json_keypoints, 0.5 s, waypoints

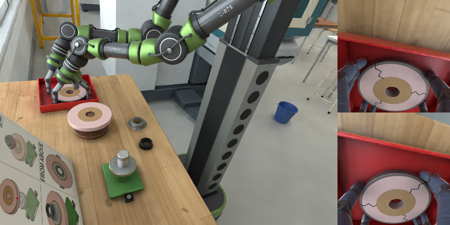R 590 -300 21, -7 11 -99, -95 -30 4, 116, tips 0 -67 146, 12 57 148, -12 74 145. L 567 -200 21, -3 -12 -99, 99 11 -4, 117, tips 0 68 145, 12 -59 148, -12 -72 145. Base. Camera 604 631 577, -43 -68 -60, -89 43 15
{"right": {"points": [598.2, -313.5, 140.1, 654.2, -280.0, 18.6, 524.9, -320.9, 23.5], "thumb": [0.0, -67.4, 145.7], "index": [11.5, 56.9, 148.2], "middle": [-11.5, 73.9, 145.0]}, "left": {"points": [569.8, -185.0, 140.4, 634.4, -192.5, 18.6, 498.7, -207.3, 24.2], "thumb": [0.0, 68.4, 145.0], "index": [11.5, -58.7, 147.5], "middle": [-11.5, -72.0, 145.5]}, "base": [0.0, 0.0, 0.000]}

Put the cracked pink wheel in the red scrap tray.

{"right": {"points": [596.9, -317.8, 175.0, 655.9, -283.7, 52.9, 518.9, -326.2, 59.2], "thumb": [0.0, -70.3, 145.6], "index": [11.5, 67.9, 147.0], "middle": [-11.5, 68.7, 146.7]}, "left": {"points": [572.9, -180.6, 175.4, 638.3, -188.4, 53.1, 499.0, -202.4, 59.8], "thumb": [0.0, 68.2, 146.0], "index": [11.5, -66.7, 146.8], "middle": [-11.5, -68.0, 146.7]}, "base": [-0.1, 0.1, 0.000]}
